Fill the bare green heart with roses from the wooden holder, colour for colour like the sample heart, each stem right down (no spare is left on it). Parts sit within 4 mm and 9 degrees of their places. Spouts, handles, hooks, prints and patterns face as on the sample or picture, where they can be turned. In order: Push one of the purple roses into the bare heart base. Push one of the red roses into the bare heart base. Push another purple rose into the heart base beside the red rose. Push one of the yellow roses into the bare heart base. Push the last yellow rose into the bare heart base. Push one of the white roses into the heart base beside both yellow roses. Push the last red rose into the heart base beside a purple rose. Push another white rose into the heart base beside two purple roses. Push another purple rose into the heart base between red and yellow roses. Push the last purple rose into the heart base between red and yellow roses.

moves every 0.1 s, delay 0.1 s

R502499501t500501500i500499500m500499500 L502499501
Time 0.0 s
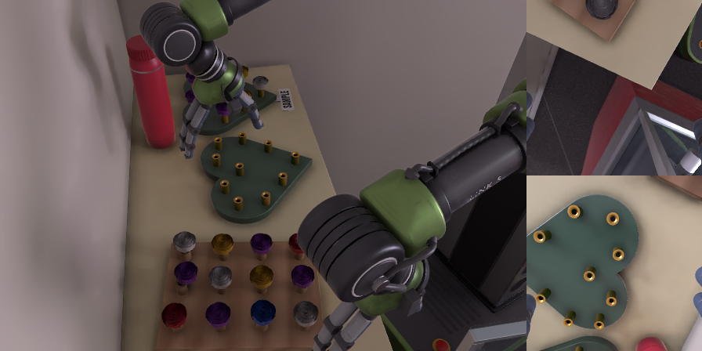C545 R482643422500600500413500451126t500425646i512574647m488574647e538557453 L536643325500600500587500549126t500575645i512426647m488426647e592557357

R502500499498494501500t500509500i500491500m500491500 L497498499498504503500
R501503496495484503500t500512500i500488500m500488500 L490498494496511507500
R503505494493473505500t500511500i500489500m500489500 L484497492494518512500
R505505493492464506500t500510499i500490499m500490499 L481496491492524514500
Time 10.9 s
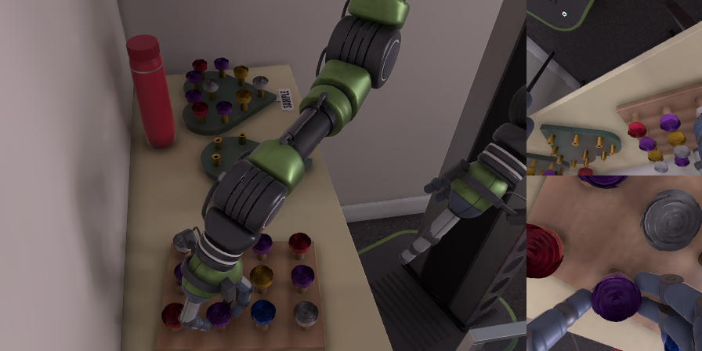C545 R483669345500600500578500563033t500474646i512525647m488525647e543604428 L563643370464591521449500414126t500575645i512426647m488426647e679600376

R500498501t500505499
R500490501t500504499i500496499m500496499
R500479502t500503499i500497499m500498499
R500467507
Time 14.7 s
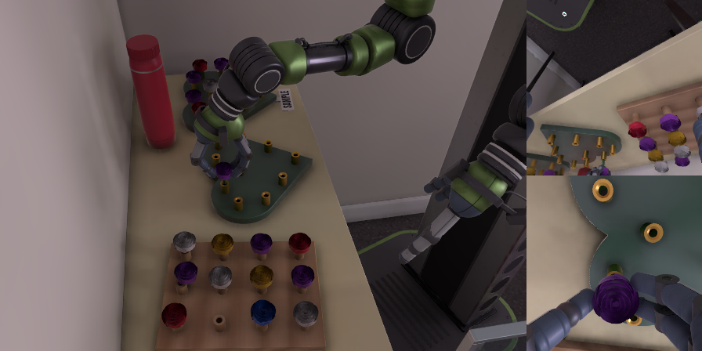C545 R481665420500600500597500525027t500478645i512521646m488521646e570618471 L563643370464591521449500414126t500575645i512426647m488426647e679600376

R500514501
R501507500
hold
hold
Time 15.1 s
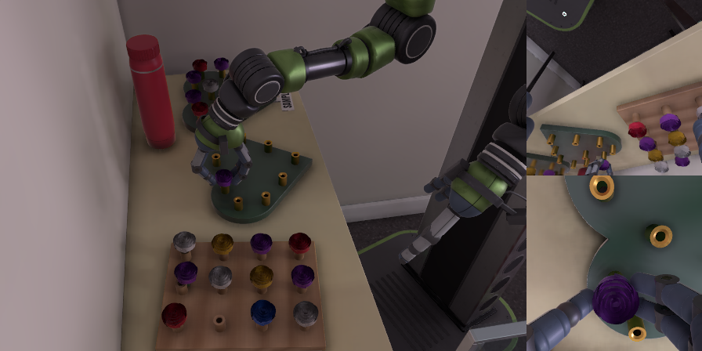C545 R481669420500600500597500525026t500478645i512521646m488521646e570618471 L563643370464591521449500414126t500575645i512426647m488426647e679600376

Rt500504499i500497500m500497499
Ri500498500m500498500
Rt500501500i500499500m500499500
Rt500499500i500501500m500501500
Rt500497500i500502500m500502500
Rt500496500i500504500m500504500
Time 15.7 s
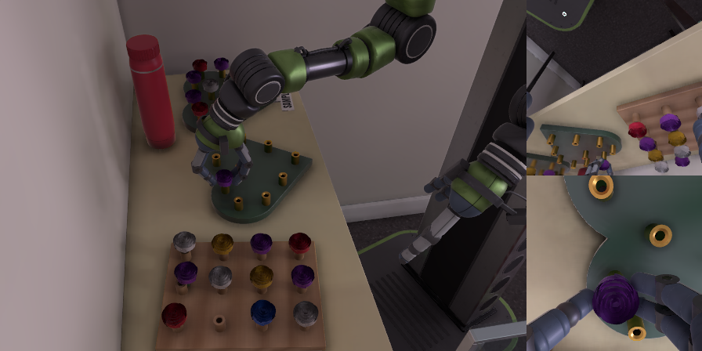C545 R481669420500600500597500525028t500477645i512522646m488522646e570618471 L563643370464591521449500414126t500575645i512426647m488426647e679600376

Rt500495500i500505500m500505500
Rt500491500i500509500m500510500
Ri500508500
Ri500506500
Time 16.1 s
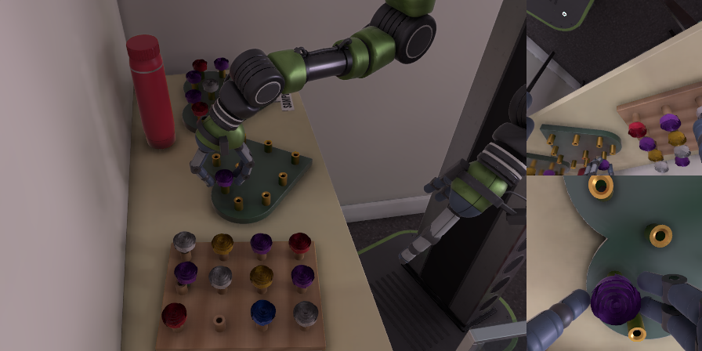C545 R481670420500600500597500525042t500470645i512529646m488529646e570618471 L563643370464591521449500414126t500575645i512426647m488426647e679600376

Rm500503500
R500498501
R500489501i500501500
R500479499t500499500
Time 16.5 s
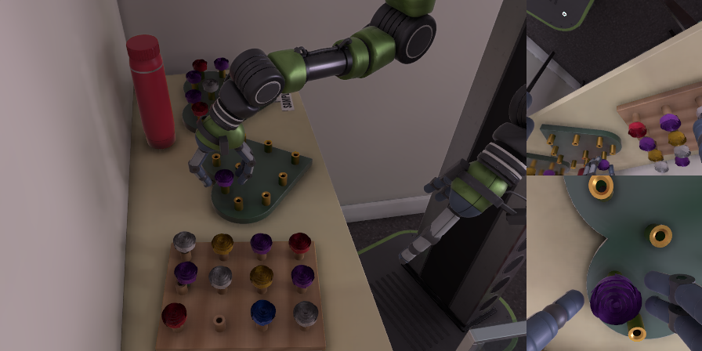C545 R481669420500600500597500525049t500466645i512533646m488533646e570618471 L563643370464591521449500414126t500575645i512426647m488426647e679600376

R498469488
R496465475
R492471458500499500500
R489482446
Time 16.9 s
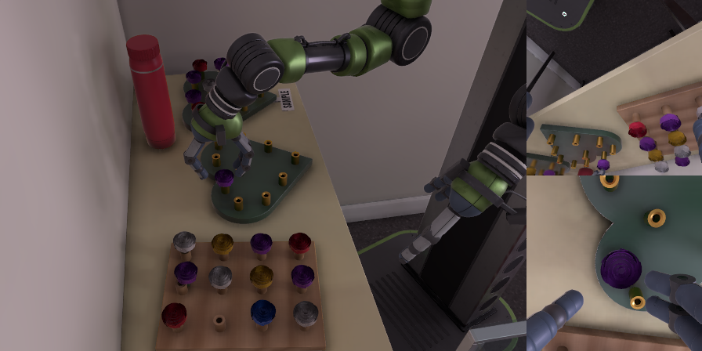C545 R480659415500600500597500525050t500466645i512533646m488533646e568618469 L563643370463591521449500414126t500575645i512426647m488426647e679600376

R487492438500498499500
R487496435500498500500
R488498435500497500500
R488499435
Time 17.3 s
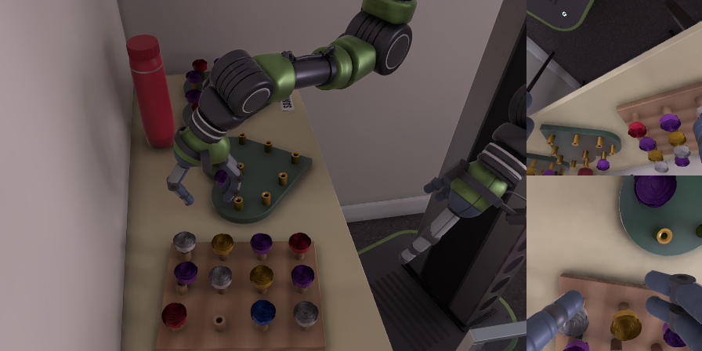C545 R475656390500600501596500527050t500466645i512533646m488533646e553615454 L563643370464591521449500414126t500575645i512426647m488426647e679600376

R488499435499497500500
R488499435499497500500
R487499435
R488501436499498500500
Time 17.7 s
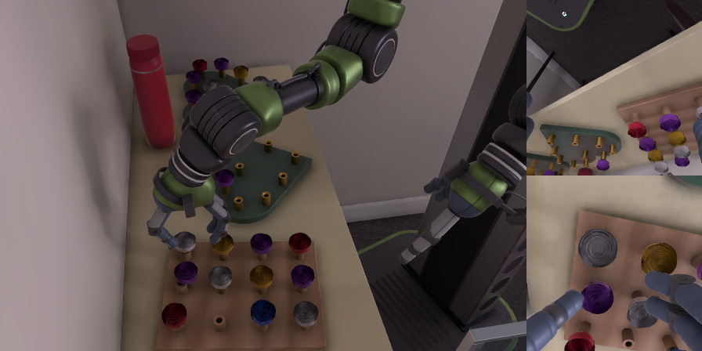C545 R471656370500600501595499530050t500466645i512533646m488533646e545610442 L563643370464591521449500414126t500575645i512426647m488426647e679600376

R488506439499498501500
R490511445499498501500
R493517460
R496518476
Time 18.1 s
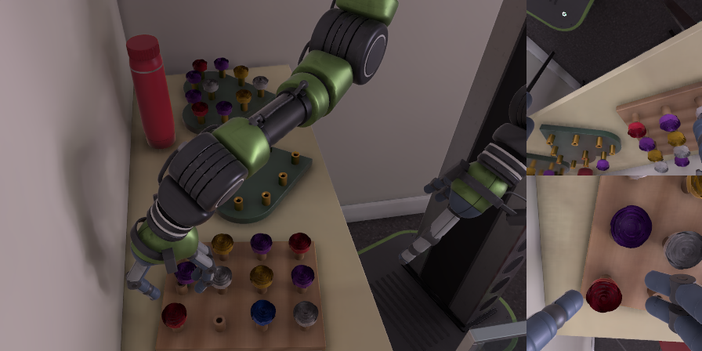C545 R467659348500600501595500532050t500466645i512533646m488533646e536599425 L563643370464591521449500414126t500575645i512426647m488426647e679600376

R499514490
hold
R500502501
R500500502
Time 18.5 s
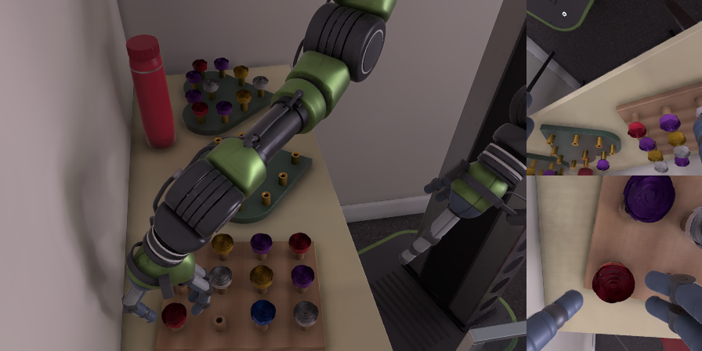C545 R466663344500600500595500533050t500466645i512533646m488533646e533594419 L563643370464591521449500414126t500575645i512426647m488426647e679600376

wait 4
R500499502
hold
hold
hold
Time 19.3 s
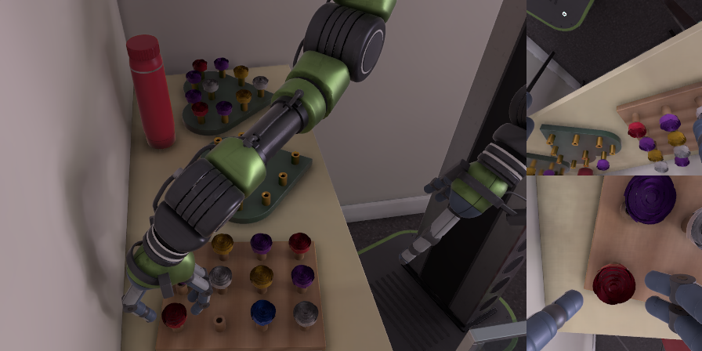C545 R466664344500600500595500533050t500466645i512533646m488533646e533594420 L563643370464591521449500414126t500575645i512426647m488426647e679600376

R500507502t500504500i500496500m500496500
R500514503t500511500i500488500m500488500
R500517503t500511500
R501514502i500493500m500494500
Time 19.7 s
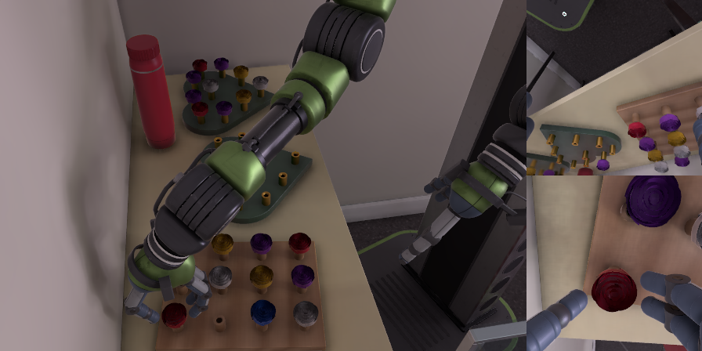C545 R466667345500600500595500533038t500472645i512527647m488527647e533594419 L563643370464591521449500414126t500575645i512426647m488426647e679600376

R501508501m500498499
R501504501t500504499i500498499m500497499
hold
R500498501t500505499i500496499m500496499
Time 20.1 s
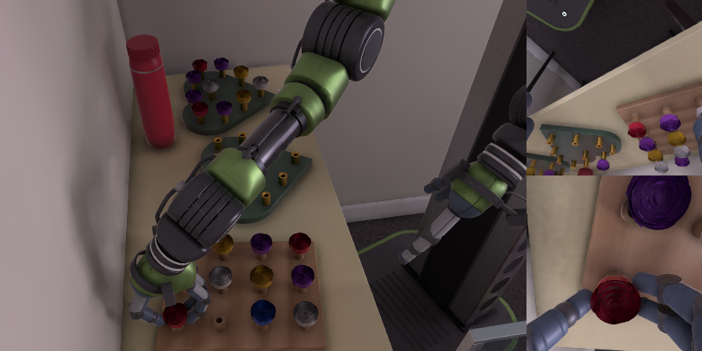C545 R466670345500600500595500533030t500476645i512523646m488523646e532593419 L563643370464591521449500414126t500575645i512426647m488426647e679600376

R500490501
R500479502
R501467507m500496499
R502461516500501500500i500496499
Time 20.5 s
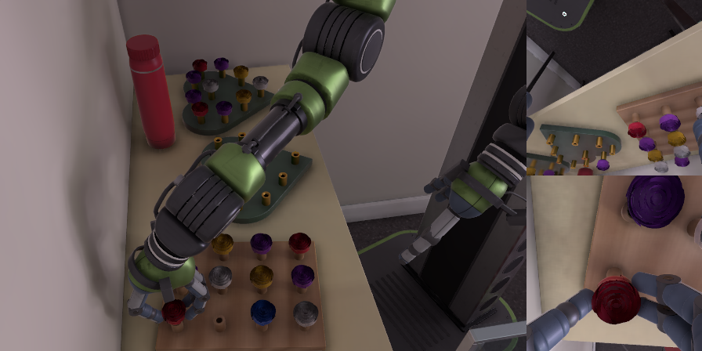C545 R466665345500600500595500533029t500477645i512522646m488523646e533594419 L563643370464591521449500414126t500575645i512426647m488426647e679600376

R504464533500502500500
R505471549500504500500
R506482561500505499500
R507490567500507499500
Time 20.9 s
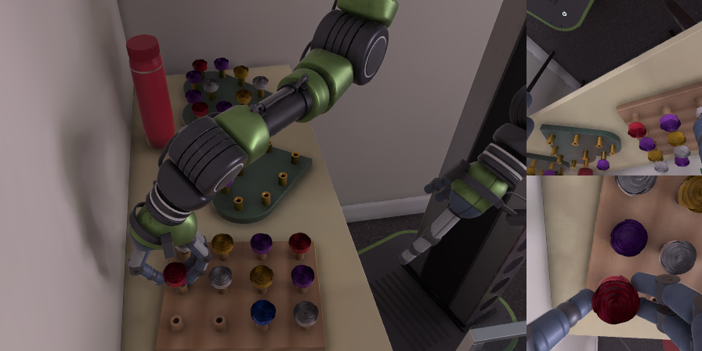C545 R467654356499600499595501530028t500477645i512522646m488522646e537601428 L563643370464591522449500414126t500575645i512426647m488426647e679600376

R507496568501508499500
R507498568501508500500
R507499568501509500500
R507500568501509500500
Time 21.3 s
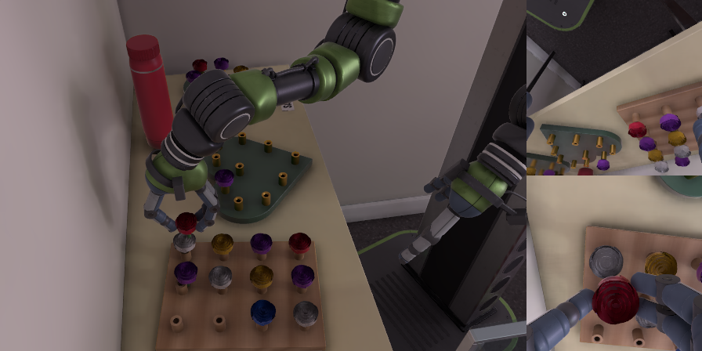C545 R469652380500600500598500521028t500477645i512522646m488522646e544611443 L563643370464591521449500414126t500575645i512426647m488426647e679600376

R507500568501510500500
R506500568500509500500
R507500568500509500500
R507500568500509500500
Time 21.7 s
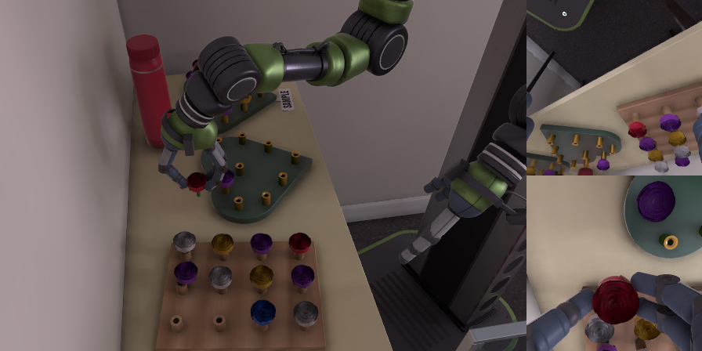C545 R471652407500600499600500508028t500477645i512522646m488522646e556616460 L563643370464591521449500414126t500575645i512426647m488426647e679600376

R507499567501509500500
R507499567501509500500
R507500567501508500500
R507503567501508500500
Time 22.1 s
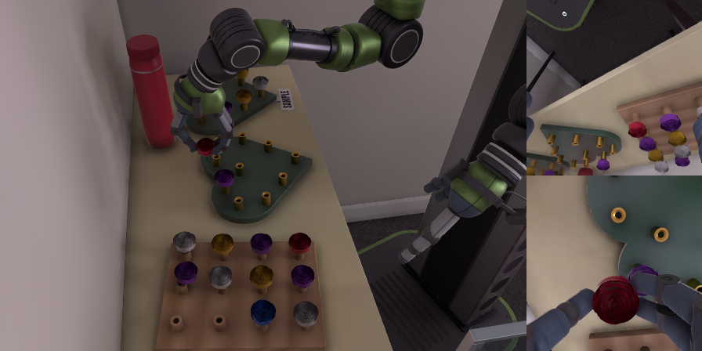C545 R473652427500600499600500499027t500477645i512522646m488522646e563618467 L563643370464591521449500414126t500575645i512426647m488426647e679600376

R507508564501507500500
R506513558500505500500
R505518543500503500500
R503519527501502500500
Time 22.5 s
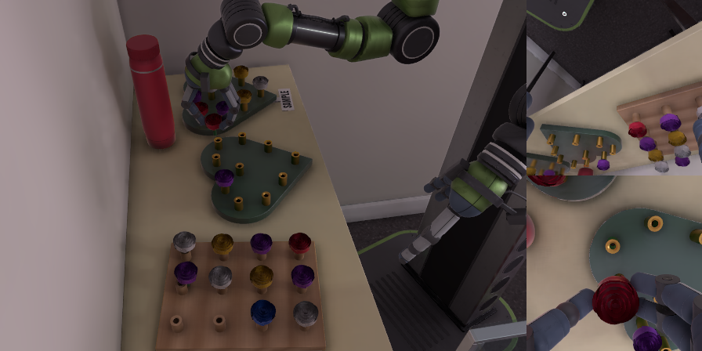C545 R475655449500600499600500491027t500477645i512522646m488522646e572618471 L563643370464591521449500414126t500575645i512426647m488426647e679600376

R501514512
R501507504
hold
hold
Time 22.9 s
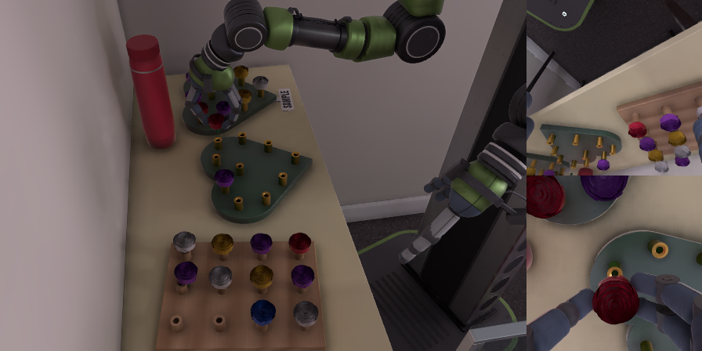C545 R475660454500600500599500490027t500477645i512522646m488522646e576618472 L563643370464591521449500414126t500575645i512426647m488426647e679600376

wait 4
R500500499
hold
hold
hold
